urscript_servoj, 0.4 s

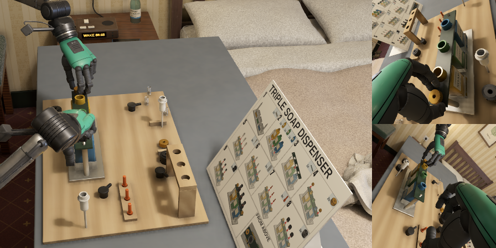R joints 66 72 -29 106 124 -78 -49, 476 -237 203, 13 26 -96, 17 95 28, 21, tips 16 21 106, 17 72 107, 6 43 75, -10 40 66, -22 39 59. L joints 129 62 -109 113 112 -53 -14, 498 139 130, -1 -2 -100, -51 86 -1, 29, tips 15 -24 124, 23 -67 124, 6 -69 125, -10 -40 61, -22 -40 55. Torso joints 168. Base. Camera 482 -1174 902, 20 80 -56, 98 -22 4
servoj([1.1434, 1.2595, -0.5047, 1.8416, 2.1600, -1.3643, -0.8547]) # right
rq_move(198) # right
set_thumb([0.016, 0.021, 0.106]) # right
set_index([0.017, 0.072, 0.107]) # right
set_middle([0.006, 0.043, 0.075]) # right
set_ring([-0.010, 0.040, 0.066]) # right
set_little([-0.022, 0.039, 0.059]) # right
servoj([2.2542, 1.0889, -1.9033, 1.9764, 1.9506, -0.9205, -0.2359]) # left
rq_move(178) # left
set_thumb([0.015, -0.024, 0.124]) # left
set_index([0.023, -0.067, 0.124]) # left
set_middle([0.006, -0.069, 0.125]) # left
set_ring([-0.010, -0.040, 0.061]) # left
set_little([-0.022, -0.040, 0.055]) # left
set_torso([0.168])
set_base([0.000, 0.000, 0.0000])

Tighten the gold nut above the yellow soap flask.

servoj([1.1430, 1.2595, -0.5047, 1.8407, 2.1603, -1.3645, -0.8556]) # right
servoj([2.3663, 1.0951, -1.9734, 2.1160, 1.5548, -0.9466, 0.5117]) # left
rq_move(180) # left
set_thumb([0.015, -0.025, 0.124]) # left
set_index([0.023, -0.069, 0.125]) # left
set_middle([0.006, -0.068, 0.125]) # left
set_ring([-0.010, -0.039, 0.066]) # left
set_little([-0.021, -0.040, 0.059]) # left
